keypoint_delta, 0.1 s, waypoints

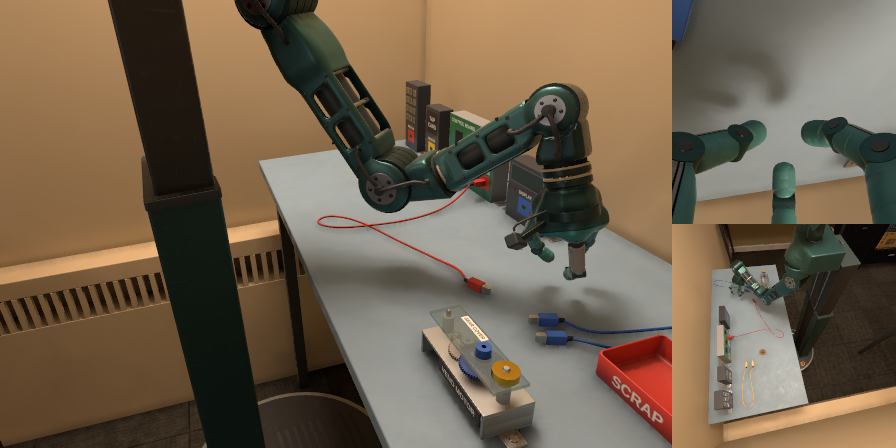R 327 402 652, 24 90 35, 5 -38 93, 32, tips 0 -24 153, 21 12 153, -21 12 152. Base. Camera 461, -3 44 90, 100 6 0

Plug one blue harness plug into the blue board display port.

R545498468416505475399520470i500500500m500500501 B500500500
